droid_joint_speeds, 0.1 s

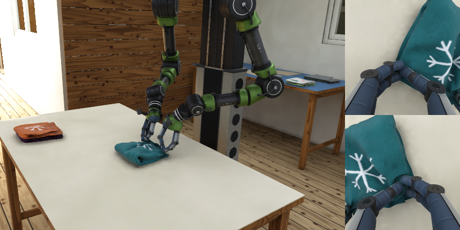R joints -35 -34 116 21 -34 127, 318 -64 42, 38 0 -93, -34 -93 -14, 0, tips 0 -6 144, 12 6 147, -12 11 144. L joints -32 -34 116 25 -33 122, 319 74 41, 38 0 -93, 35 -92 15, 0, tips 0 5 145, 12 -6 147, -12 -8 145. Torso joints 711. Base. Camera 1194 1069 609, -65 -70 -30, -74 67 3

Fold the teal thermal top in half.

[0.00, 0.00, 0.00, 0.00, 0.00, 0.00, 0.84, 0.000, -0.126, 0.030, 0.000, 0.121, 0.020, 0.000, 0.077, 0.020, 0.00, 0.00, 0.00, 0.00, 0.00, 0.00, 0.85, 0.000, 0.136, 0.033, 0.000, -0.121, 0.023, 0.000, -0.100, 0.023, 0.000, 0.000, 0.000, 0.00]
